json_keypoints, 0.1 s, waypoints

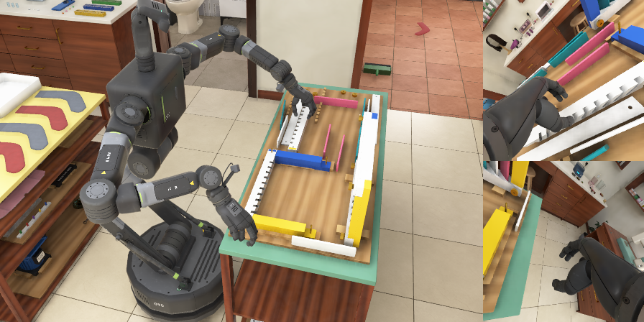R 455 -389 140, 0 0 -100, 93 -37 0, 50, tips 15 14 124, 24 79 126, 6 80 126, -10 40 66, -21 39 59. L 505 396 96, 1 0 -100, -100 1 -1, 41, tips 15 -19 125, 24 -75 126, 6 -76 126, -10 -40 66, -21 -39 59. Base. Camera 738 -1261 1171, -23 74 -63, 96 28 -3
{"right": {"points": [454.4, -389.5, 260.5, 422.0, -376.3, 140.4, 487.2, -402.6, 140.5], "thumb": [15.1, 14.3, 124.5], "index": [24.1, 79.3, 125.9], "middle": [6.5, 80.0, 125.8], "ring": [-10.1, 40.2, 66.0], "little": [-21.1, 39.4, 59.3]}, "left": {"points": [504.5, 396.2, 215.8, 474.6, 396.3, 95.6, 535.8, 395.9, 96.0], "thumb": [14.5, -19.3, 124.9], "index": [23.5, -75.3, 125.7], "middle": [5.9, -75.5, 125.8], "ring": [-9.8, -40.4, 66.1], "little": [-21.1, -39.5, 59.4]}, "base": [0.0, 0.0, 0.000]}

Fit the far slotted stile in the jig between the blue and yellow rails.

{"right": {"points": [454.4, -389.5, 260.6, 421.7, -376.2, 140.5, 487.8, -402.2, 140.6], "thumb": [14.9, 14.1, 124.5], "index": [24.2, 79.2, 125.9], "middle": [6.4, 80.2, 125.8], "ring": [-10.2, 40.2, 65.8], "little": [-20.8, 39.4, 59.3]}, "left": {"points": [504.6, 396.6, 212.2, 469.0, 396.3, 92.1, 540.7, 396.0, 92.3], "thumb": [14.6, -13.6, 124.8], "index": [23.5, -80.3, 125.9], "middle": [5.9, -80.4, 125.7], "ring": [-9.8, -40.6, 65.9], "little": [-20.8, -39.5, 59.5]}, "base": [-0.4, -0.6, 0.001]}
